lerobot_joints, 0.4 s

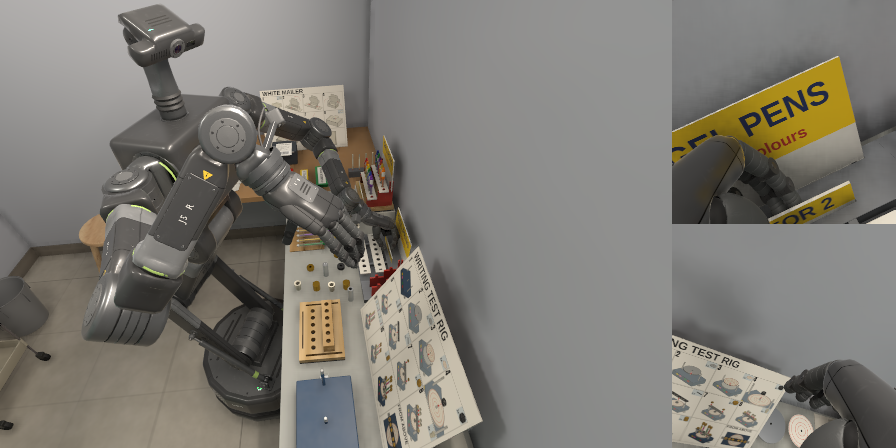R joints 91 55 -44 101 73 -108 36, 460 -315 526, 0 0 -100, 100 0 0, 96, tips 15 -12 123, 21 106 124, 4 106 125, -13 107 122, -28 104 102. L joints 47 41 -83 94 2 -54 107, 523 175 42, 25 -22 -94, -93 -34 -17, 11, tips 15 -34 125, 23 -59 125, 6 -60 125, -10 -40 66, -21 -39 60. Torso joints 384. Base. Camera 599 -689 928, -21 71 -67, 97 25 -4
{"right_j1.pos": 91.1, "right_j2.pos": 54.9, "right_j3.pos": -44.2, "right_j4.pos": 101.4, "right_j5.pos": 72.9, "right_j6.pos": -107.9, "right_j7.pos": 35.9, "right_grip.pos": 100, "right_thumb_x.pos": 14.9, "right_thumb_y.pos": -12.0, "right_thumb_z.pos": 123.1, "right_index_x.pos": 21.1, "right_index_y.pos": 105.6, "right_index_z.pos": 124.2, "right_middle_x.pos": 3.9, "right_middle_y.pos": 106.3, "right_middle_z.pos": 125.3, "right_ring_x.pos": -12.5, "right_ring_y.pos": 106.7, "right_ring_z.pos": 121.6, "right_little_x.pos": -28.1, "right_little_y.pos": 104.4, "right_little_z.pos": 102.2, "left_j1.pos": 47.0, "left_j2.pos": 41.3, "left_j3.pos": -82.7, "left_j4.pos": 94.2, "left_j5.pos": 2.4, "left_j6.pos": -54.2, "left_j7.pos": 106.8, "left_grip.pos": 11, "left_thumb_x.pos": 14.9, "left_thumb_y.pos": -33.7, "left_thumb_z.pos": 124.7, "left_index_x.pos": 23.3, "left_index_y.pos": -59.3, "left_index_z.pos": 125.5, "left_middle_x.pos": 6.3, "left_middle_y.pos": -59.7, "left_middle_z.pos": 125.2, "left_ring_x.pos": -9.9, "left_ring_y.pos": -40.3, "left_ring_z.pos": 66.0, "left_little_x.pos": -21.4, "left_little_y.pos": -39.0, "left_little_z.pos": 59.7, "t1.pos": 384.3, "forward.pos": 0.0, "left.pos": 0.0, "turn_left.pos": 0.0}

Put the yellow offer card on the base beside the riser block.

{"right_j1.pos": 91.1, "right_j2.pos": 54.9, "right_j3.pos": -44.2, "right_j4.pos": 101.5, "right_j5.pos": 72.9, "right_j6.pos": -107.9, "right_j7.pos": 35.9, "right_grip.pos": 100, "right_thumb_x.pos": 14.9, "right_thumb_y.pos": -12.0, "right_thumb_z.pos": 123.1, "right_index_x.pos": 21.1, "right_index_y.pos": 105.6, "right_index_z.pos": 124.3, "right_middle_x.pos": 3.9, "right_middle_y.pos": 106.3, "right_middle_z.pos": 125.3, "right_ring_x.pos": -12.6, "right_ring_y.pos": 106.7, "right_ring_z.pos": 121.6, "right_little_x.pos": -28.2, "right_little_y.pos": 104.3, "right_little_z.pos": 102.2, "left_j1.pos": 47.0, "left_j2.pos": 41.4, "left_j3.pos": -82.8, "left_j4.pos": 94.2, "left_j5.pos": 2.4, "left_j6.pos": -54.2, "left_j7.pos": 106.8, "left_grip.pos": 0, "left_thumb_x.pos": 15.0, "left_thumb_y.pos": -41.7, "left_thumb_z.pos": 124.7, "left_index_x.pos": 23.4, "left_index_y.pos": -51.8, "left_index_z.pos": 125.6, "left_middle_x.pos": 6.3, "left_middle_y.pos": -53.1, "left_middle_z.pos": 125.3, "left_ring_x.pos": -9.9, "left_ring_y.pos": -40.3, "left_ring_z.pos": 66.1, "left_little_x.pos": -20.9, "left_little_y.pos": -39.0, "left_little_z.pos": 59.5, "t1.pos": 384.3, "forward.pos": -0.2, "left.pos": -0.1, "turn_left.pos": 0.0}
